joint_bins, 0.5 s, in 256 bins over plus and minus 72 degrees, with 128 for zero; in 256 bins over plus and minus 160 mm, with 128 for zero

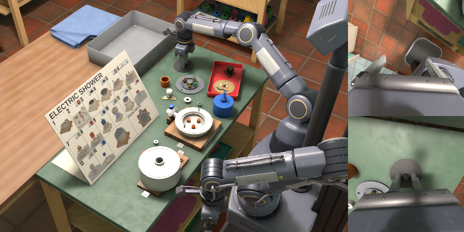R joints 12 62 10 37 -30 80 -14, 660 -332 18, 0 0 -100, 20 -98 0, 29. L joints 17 -37 -20 135 -30 70 -2, 130 370 113, 0 0 -100, 42 -91 0, 110. Torso joints 416. Base. Camera -177 1031 1277, 39 -59 -71, -84 -55 0

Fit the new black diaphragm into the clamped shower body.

128 128 128 128 128 128 128 1 128 128 128 128 128 128 128 255 128 128 128 128
